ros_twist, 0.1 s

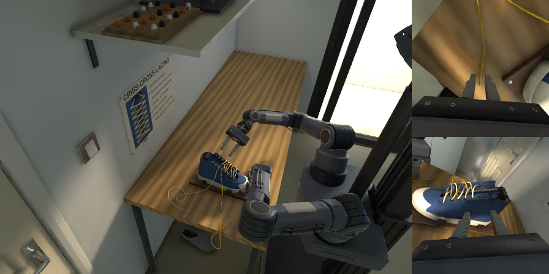R 529 -124 145, 35 84 -41, 83 -7 56, 42. L 352 78 34, 0 0 -100, 63 -78 -1, 18. Base. Camera 363 818 1047, 21 -73 -65, -96 -28 0

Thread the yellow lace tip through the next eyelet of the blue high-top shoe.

right_twist: {linear: {x: 0.000, y: 0.000, z: 0.000}, angular: {x: 0.00, y: 0.00, z: 0.00}}
right_gripper: {position: 0.042}
left_twist: {linear: {x: -0.002, y: -0.002, z: -0.049}, angular: {x: 0.00, y: 0.00, z: 0.00}}
left_gripper: {position: 0.017}
cmd_vel: {linear: {x: 0.000, y: 0.000}, angular: {z: 0.00}}
